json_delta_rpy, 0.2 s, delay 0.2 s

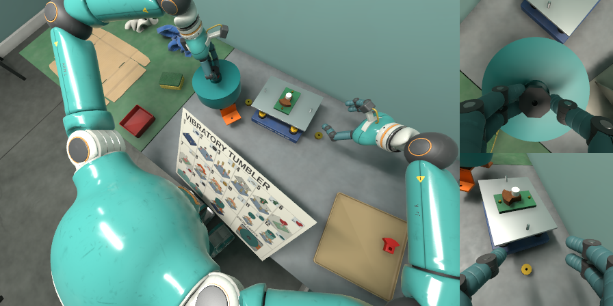R 631 -143 180, 25 72 -65, 97 -12 23, 70, tips 0 -44 146, 12 42 147, -12 43 146. L 483 221 218, 13 -11 -98, -64 -77 0, 26, tips 0 21 145, 12 -21 146, -12 -22 147. Base. Camera 247 -177 728, 16 31 -94, 72 -69 -10

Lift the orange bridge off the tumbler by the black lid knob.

{"left": {"position": {"x": 0.2, "y": 0.1, "z": -11.2}, "grip": 0.09}}
